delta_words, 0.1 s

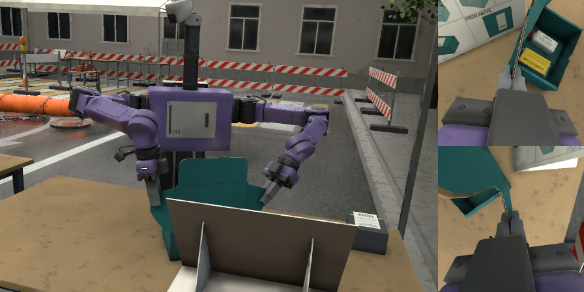R -152 425 1001, 17 98 -2, -11 -1 -99, 7. L 158 443 1091, -56 70 -45, -62 0 78, 6. Base. Camera 1388, 1 25 97, 100 -6 0

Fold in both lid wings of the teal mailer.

R right 5 away 16 tipaway 1 cw 17 close 7 L left 16 away 13 ccw 17 close 6 B500500500
